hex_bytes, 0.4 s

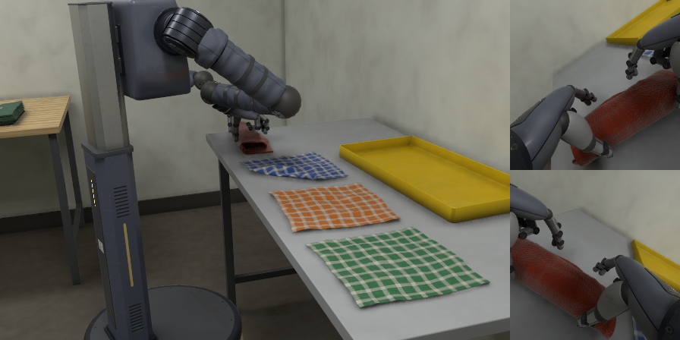R -33 472 1805, 12 96 25, 94 -19 27, 88, tips 15 -5 125, 24 98 126, 7 99 125, -10 40 66, -21 39 59. L -57 472 1931, 21 96 -18, -98 20 -8, 89, tips 15 5 125, 24 -98 126, 6 -99 126, -10 -41 66, -21 -39 60. Base. Camera 530, -1 32 95, 100 4 0

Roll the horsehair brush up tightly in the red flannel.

7D680D8AE8D780E82F7698028AE8047FF7388027FF7408028008008008008008007DE7F78A77278127CE71780274E8047FF8AE8027FF8C0800800800800800800800800800800
